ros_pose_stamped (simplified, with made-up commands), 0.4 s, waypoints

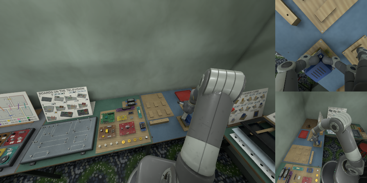R 576 -156 74, 4 2 -100, 92 -39 3, 7, tips 0 -17 158, 30 110 168, 0 13 160, -30 110 168. Base. Camera 22 172 824, 72 14 -68, 20 -98 0
pose: {position: {x: 0.5759, y: -0.1565, z: 0.0744}, orientation: {x: 0.835, y: 0.550, z: 0.020, w: 0.003}}
gripper: {position: 0.0074}
thumb: {thumb_x: 0.0000, thumb_y: -0.0173, thumb_z: 0.1580}
index: {index_x: 0.0303, index_y: 0.1104, index_z: 0.1680}
middle: {middle_x: 0.0000, middle_y: 0.0134, middle_z: 0.1601}
ring: {ring_x: -0.0303, ring_y: 0.1104, ring_z: 0.1680}
base: {forward: 0.0000, left: 0.0000, turn_left: 0.000}

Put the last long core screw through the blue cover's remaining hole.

pose: {position: {x: 0.5544, y: -0.1020, z: 0.0952}, orientation: {x: 0.912, y: 0.411, z: 0.017, w: 0.005}}
gripper: {position: 0.0161}
thumb: {thumb_x: 0.0000, thumb_y: -0.0209, thumb_z: 0.1580}
index: {index_x: 0.0303, index_y: 0.1238, index_z: 0.1574}
middle: {middle_x: 0.0000, middle_y: 0.0185, middle_z: 0.1601}
ring: {ring_x: -0.0303, ring_y: 0.1238, ring_z: 0.1574}
